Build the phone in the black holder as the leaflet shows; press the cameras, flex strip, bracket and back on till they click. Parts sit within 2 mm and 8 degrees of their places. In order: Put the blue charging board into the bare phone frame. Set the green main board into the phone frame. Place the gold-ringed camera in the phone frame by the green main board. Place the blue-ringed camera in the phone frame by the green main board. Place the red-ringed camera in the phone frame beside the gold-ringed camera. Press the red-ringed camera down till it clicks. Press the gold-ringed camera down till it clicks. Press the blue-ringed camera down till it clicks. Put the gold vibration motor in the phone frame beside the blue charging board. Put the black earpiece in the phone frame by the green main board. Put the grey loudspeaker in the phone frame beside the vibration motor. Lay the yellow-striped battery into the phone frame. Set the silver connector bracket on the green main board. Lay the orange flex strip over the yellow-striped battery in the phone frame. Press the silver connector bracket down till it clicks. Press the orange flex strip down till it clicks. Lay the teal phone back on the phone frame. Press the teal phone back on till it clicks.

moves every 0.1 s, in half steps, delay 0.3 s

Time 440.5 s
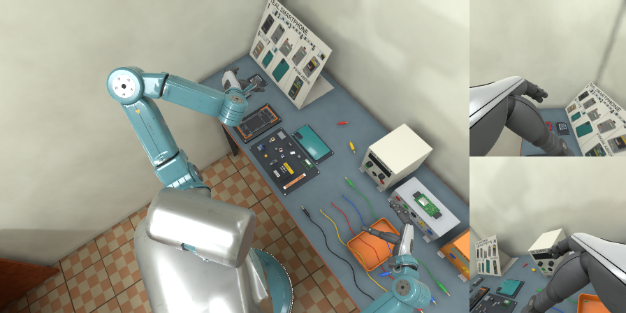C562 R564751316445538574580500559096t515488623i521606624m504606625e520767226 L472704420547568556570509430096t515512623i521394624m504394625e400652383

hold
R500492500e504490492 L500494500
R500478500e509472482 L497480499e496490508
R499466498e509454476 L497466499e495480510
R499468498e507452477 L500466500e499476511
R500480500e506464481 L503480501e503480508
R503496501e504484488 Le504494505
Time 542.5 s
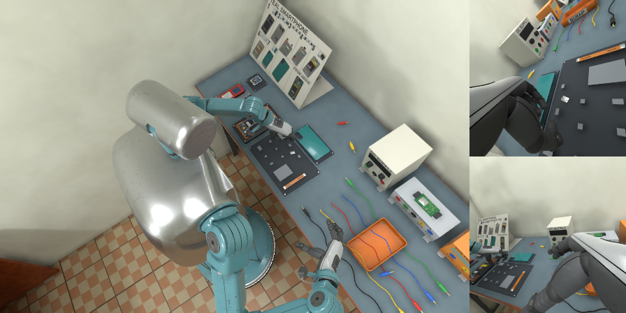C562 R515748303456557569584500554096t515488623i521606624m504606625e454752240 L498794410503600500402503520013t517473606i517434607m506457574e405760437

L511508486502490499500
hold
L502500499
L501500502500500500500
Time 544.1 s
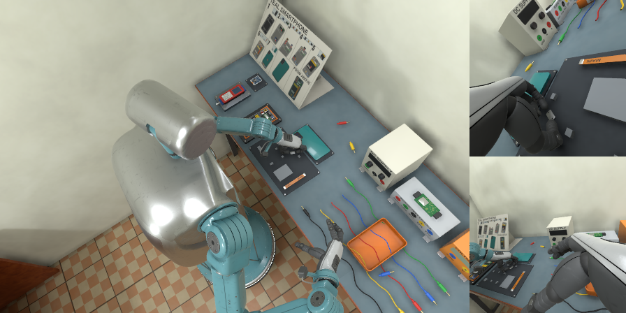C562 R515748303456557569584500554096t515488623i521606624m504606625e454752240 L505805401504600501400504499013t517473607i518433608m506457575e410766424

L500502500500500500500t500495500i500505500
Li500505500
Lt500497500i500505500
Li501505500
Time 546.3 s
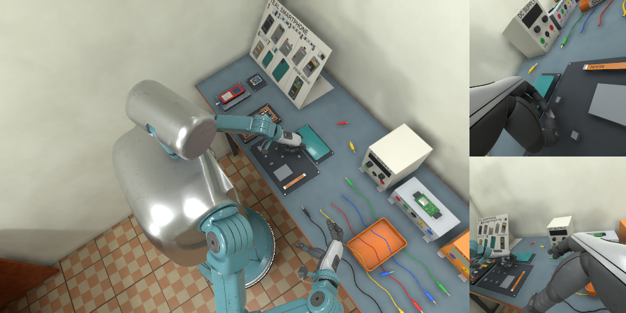C562 R515748303456557569584500554096t515488623i521606624m504606625e454752240 L505800402504600500400504499007t517469606i518438608m506456567e411766424

L474486541500526500500
L469486551500532500500
L466490556498536501500
L462492559498540501500
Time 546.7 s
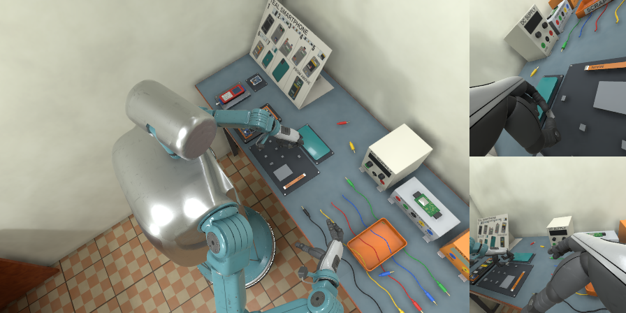C562 R515748303456557569584500554096t515488623i521606624m504606625e454752240 L503796405504600500400504508007t517469606i518438608m506456567e410764428

L462494559500540500500
L462496559500538500500
L462500559500538503500
L462502559498538501500
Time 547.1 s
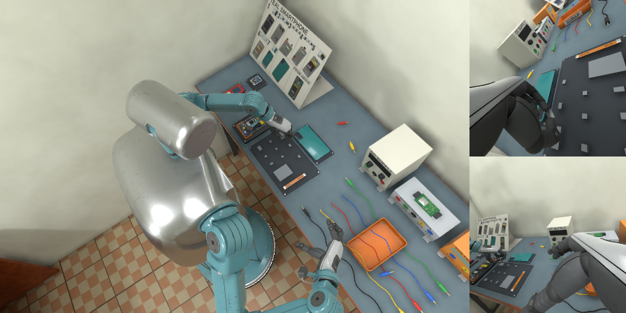C562 R515748303456557569584500554096t515488623i521606624m504606625e454752240 L495794417503600499406503534007t517469606i518438608m506456567e403757442

L464506557500538500500
L464510557500540500500
L464514557500540500500
L464516555500536500500
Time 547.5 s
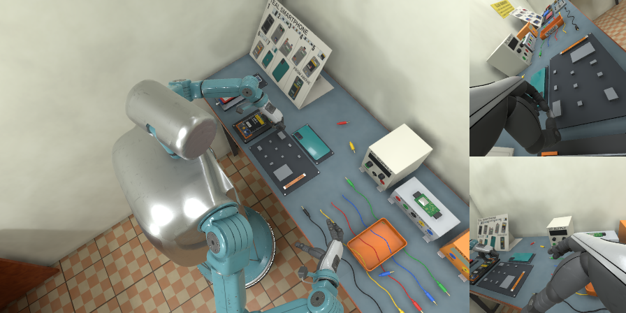C562 R515748303456557569584500554096t515488623i521606624m504606625e454752240 L487794429503600498418503557007t517469606i518438608m506456567e398748451

L468516549500532500500
L475514539500528500500
L483512527500520500500
L490508516500512500500
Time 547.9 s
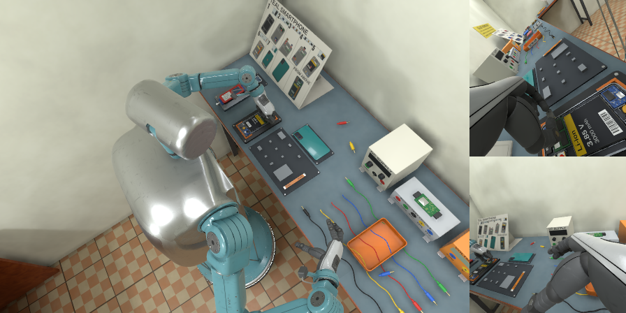C562 R515748303456557569584500554096t515488623i521606624m504606625e454752240 L480797440502600497436504577007t517469606i518438608m506456567e396744455

hold
hold
hold
L500504500500506503500
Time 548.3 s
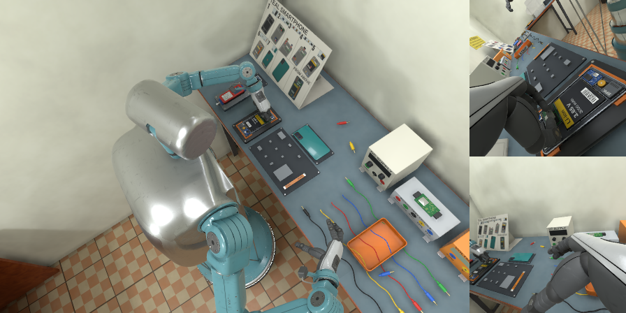C562 R515748303456557569584500554096t515488623i521606624m504606625e454752240 L477799445502600497447504584007t517469606i518438608m506456567e397743455

L500508500499510506500
L500510500499510506500
L501508502500508503500
L501506502
L500504500t500499499
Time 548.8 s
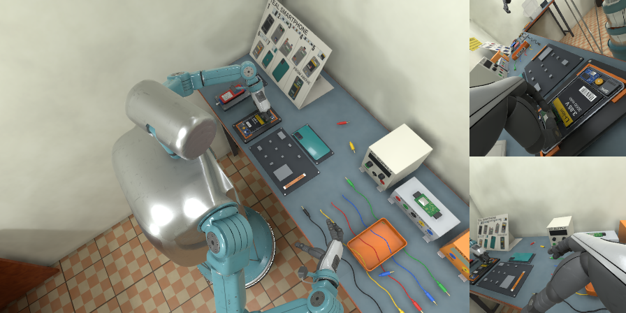C562 R515748303456557569584500554096t515488623i521606624m504606625e454752240 L476800445500600496450503586007t517469606i518438608m506456567e399743455

Lt500499500i500501500
Lt500501500i500499500
Lt500502500i500498500
Lt500503500i500497500
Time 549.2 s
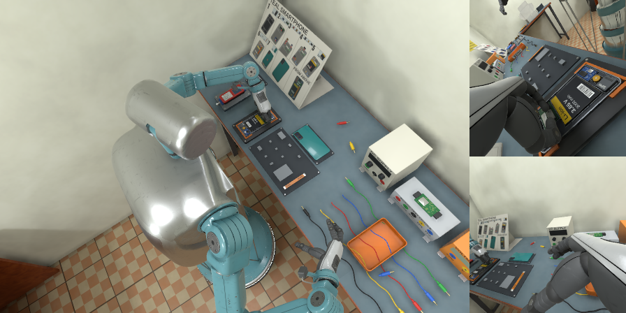C562 R515748303456557569584500554096t515488623i521606624m504606625e454752240 L477801446499600496453503588007t517469606i518438608m506456567e401743455

Lt500502500i500497500m500501503
Lm500501504
hold
hold
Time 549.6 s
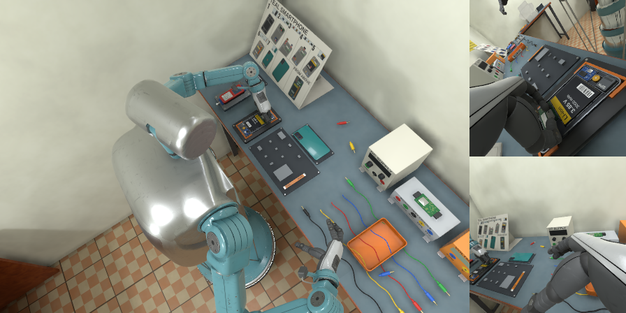C562 R515748303456557569584500554096t515488623i521606624m504606625e454752240 L477801446499600496453503588010t517471606i518436608m506456567e401743455

L500494500
L500488497t500498501i500503500m500500504
L506484485t500499500i500502499m500500503
L512486467t500497499i500503499m500500499
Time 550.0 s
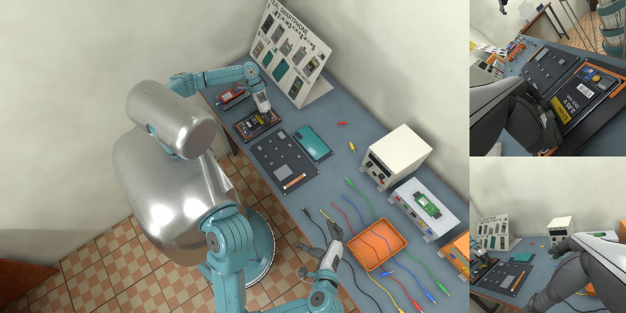C562 R515748303456557569584500554096t515488623i521606624m504606625e454752240 L477801445499600496453503588011t517471606i518434608m506457571e401743455

L522484441500498500500t500500499i500501500m500500501
L530482419t500499499i500502499m500500499
L534482406500498500500t500500501i500500501m500500502
L538484400499498498500t500499500i500501499
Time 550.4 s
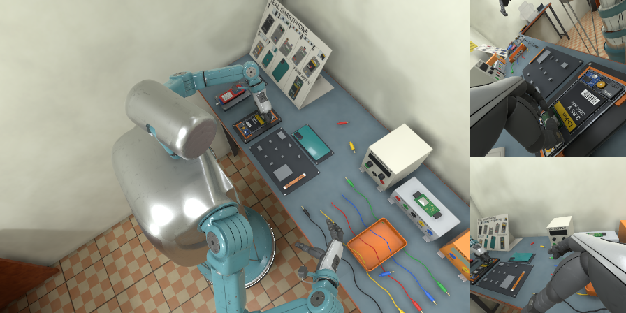C562 R515748303456557569584500554096t515488623i521606624m504606625e454752240 L478798442499600496453503588008t517470606i518437607m506457573e401743455

L538488397500496497500t500498499i500503499m500500498
L538490397t500499500i500500501m500500501
L538494397t500500501i500499501
L538498397499498498500
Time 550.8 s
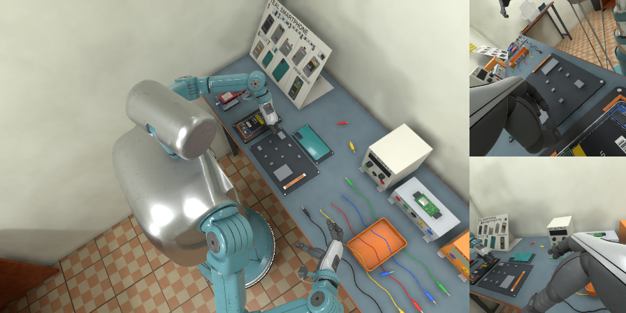C562 R515748303456557569584500554096t515488623i521606624m504606625e454752240 L485795424499600496451503587007t517469606i518437608m506457574e406747452

L538504397499496498500
L536506399
L538510400502498499500
L538514400502498499500
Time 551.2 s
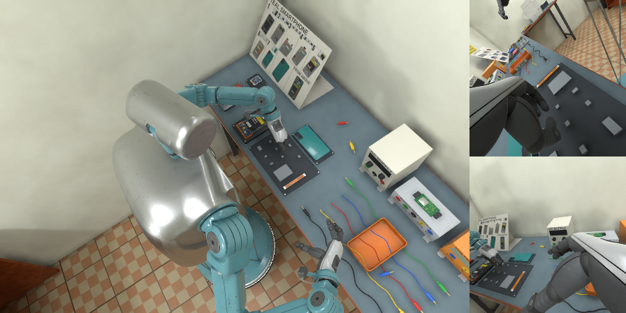C562 R515748303456557569584500554096t515488623i521606624m504606625e454752240 L493794403500600497450503586006t517468606i518437608m506457574e415751445

L534516408500498497500
L528516421499498498500
L520514442499498498500
L513510462
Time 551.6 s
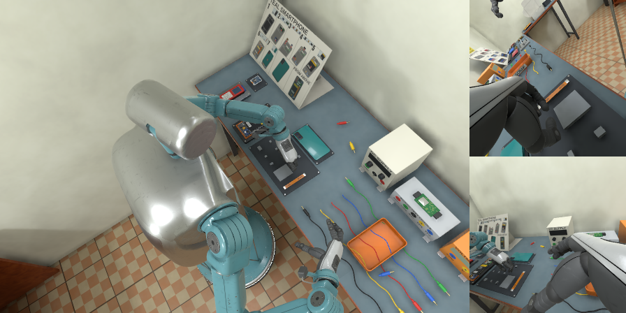C562 R515748303456557569584500554096t515488623i521606624m504606625e454752240 L501796382501600497448503585006t517468607i518437608m506457574e426755434

L506504482
L502502493
hold
hold
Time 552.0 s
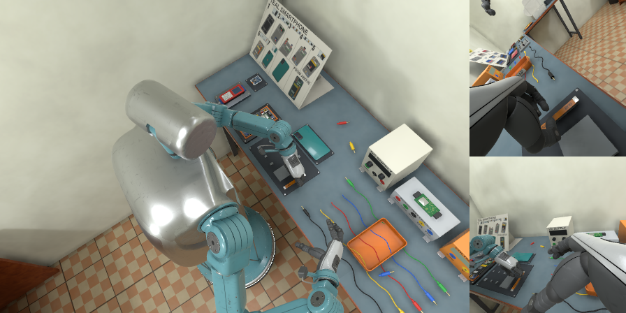C562 R515748303456557569584500554096t515488623i521606624m504606625e454752240 L505798369502600497447503585006t517468607i518437608m506457574e431757425

hold
L498510501
L498518501
L498520501
L500516500
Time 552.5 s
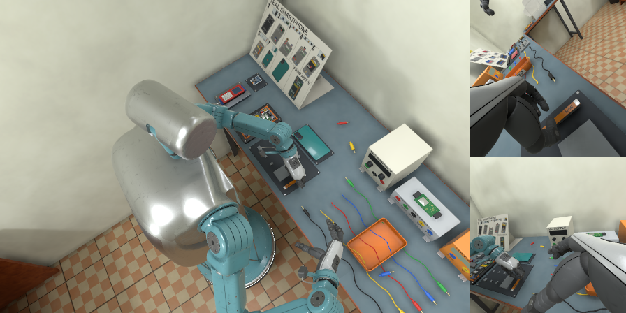C562 R515748303456557569584500554096t515488623i521606624m504606625e454752240 L506799368502600497447504585006t517468607i518437608m506457574e432757424

L500514500
L500510500
hold
L500502500
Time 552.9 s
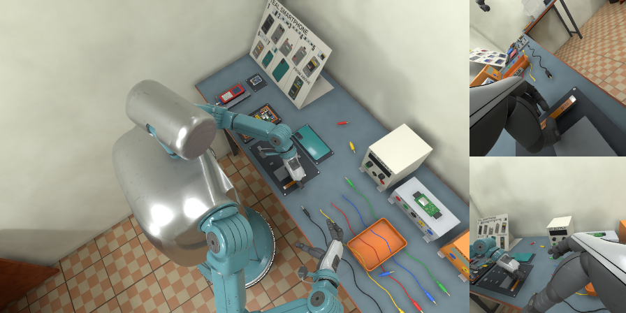C562 R515748303456557569584500554096t515488623i521606624m504606625e454752240 L505802368502600497447504585006t517468607i518437608m506457574e431758424

Lt500497500i500503500
Lt500495500i500505500
Li500505500
Li501505500
Li501505500
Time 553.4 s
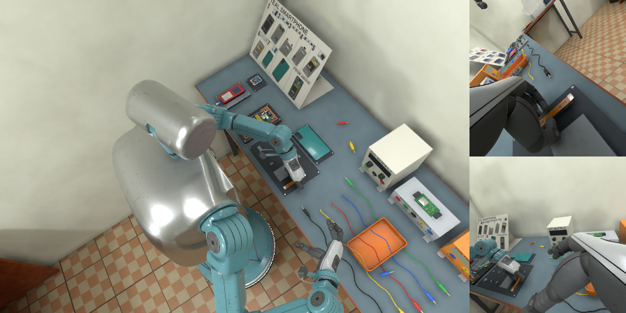C562 R515748303456557569584500554096t515488623i521606624m504606625e454752240 L505804368502600497447504585005t517468607i518438608m506457574e431758423

Lt500502499i500502499m500500499
Lt500501498i500502498m500500497
Lt500499498i500503498
Lt501497499m500500497
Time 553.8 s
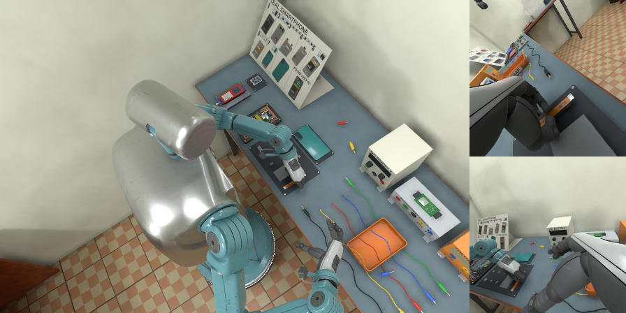C562 R515748303456557569584500554096t515488623i521606624m504606625e454752240 L505803368502600497447504585000t517465607i519443609m506457574e431758423

Lm500500497
Lt500498500m500500497
hold
L500498500t500498499m500499498
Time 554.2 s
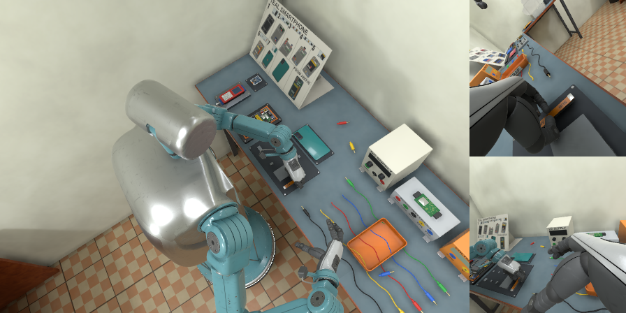C562 R515748303456557569584500554096t515488623i521606624m504606625e454752240 L505804368502600497447504585000t518466606i518443608m507457571e431758423

L500490500
L500482500
L500476500
L496478508
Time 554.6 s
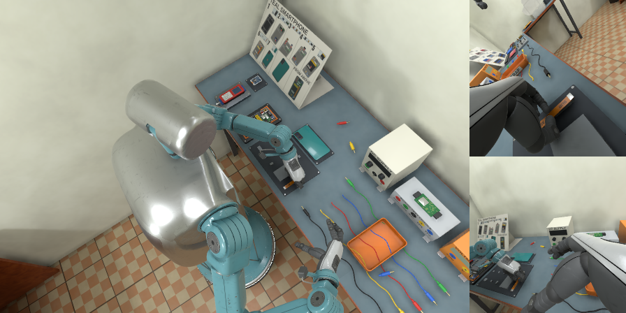C562 R515748303456557569584500554096t515488623i521606624m504606625e454752240 L505803368502600497447504585001t518465606i518444608m507456568e431758423

L491482520
L479484540
L467484560
L458482575
